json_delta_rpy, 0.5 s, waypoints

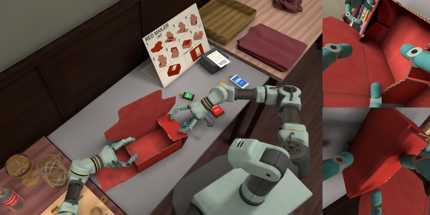R 490 -110 87, 14 81 -57, -8 58 81, 72, tips 0 -44 147, 36 25 147, -38 22 147. L 499 140 108, 8 -96 -25, -85 6 -52, 75, tips 0 46 146, 39 -23 147, -39 -23 147. Base. Camera -65 337 1185, 50 -32 -81, -54 -84 0

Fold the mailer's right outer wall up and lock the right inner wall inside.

{"right": {"position": {"x": 2.7, "y": 54.3, "z": 1.6}, "rotation": {"roll": -29.0, "pitch": 4.8, "yaw": -1.5}, "thumb": {"thumb_x": 0.0, "thumb_y": -0.2, "thumb_z": 0.0}, "index": {"index_x": 2.8, "index_y": -2.8, "index_z": 0.4}, "middle": {"middle_x": -0.4, "middle_y": 0.3, "middle_z": -0.1}}, "left": {"position": {"x": -1.3, "y": 0.8, "z": -9.6}, "rotation": {"roll": 0.0, "pitch": 1.0, "yaw": 0.4}, "grip": 0.60, "thumb": {"thumb_x": 0.0, "thumb_y": 2.6, "thumb_z": 0.2}, "index": {"index_x": 0.3, "index_y": -0.3, "index_z": 0.3}, "middle": {"middle_x": -16.7, "middle_y": 8.5, "middle_z": -1.6}}, "base": {"forward": 0.0, "left": 0.3, "turn_left": 0.0}}
